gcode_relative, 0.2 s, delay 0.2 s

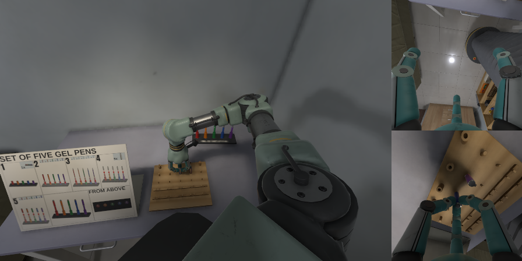R 428 -298 60, 0 0 -100, -77 64 0, 7, tips 0 -10 146, 11 7 146, -10 5 147. L 359 269 369, 0 0 -100, 0 -100 0, 142, tips 0 82 147, 71 -41 147, -71 -41 147. Base. Head -45 42. Camera 85 -59 669, 52 -52 -67, -71 -71 0

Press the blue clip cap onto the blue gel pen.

T1 G91 G1 X0.0 Y0.0 Z0.0 A0.0 B0.0 C0.0 S0.0
